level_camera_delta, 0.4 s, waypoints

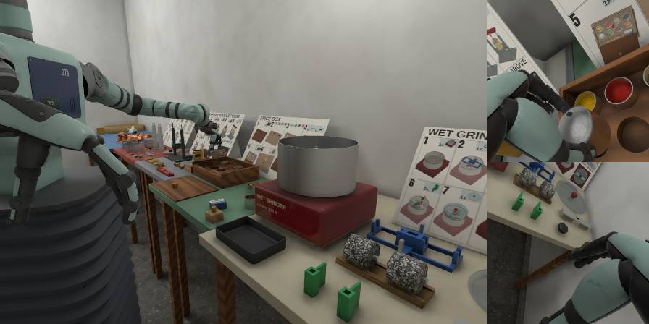R -160 103 228, 0 100 0, 99 0 10, 81, tips 13 -10 103, 18 89 104, 3 90 105. L -134 243 1210, 0 100 0, -45 0 -89, 25, tips 13 -13 104, 12 -64 105, 6 -38 53. Base. Camera 364, -1 24 97, 100 2 0

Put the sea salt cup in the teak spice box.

R500500500 L487540534500494500485t500482497i502518496m500500500 B500500500
